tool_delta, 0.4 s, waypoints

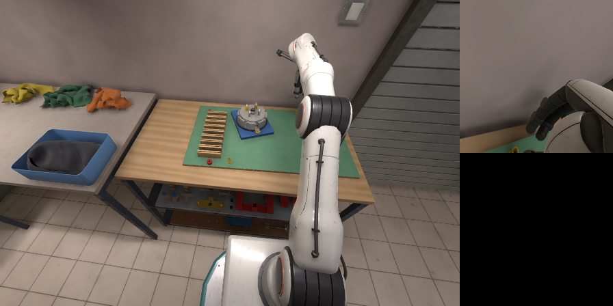R 366 551 835, 1 100 1, 77 -2 63, 26, tips 21 43 177, 34 90 178, 9 90 178, -14 57 93, -30 55 84. Base. Head 5 52. Camera 1466, 0 78 62, 100 0 0

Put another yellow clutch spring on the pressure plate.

R488522560498499507499t500500500i500500500r500500499l501500499 B500500500
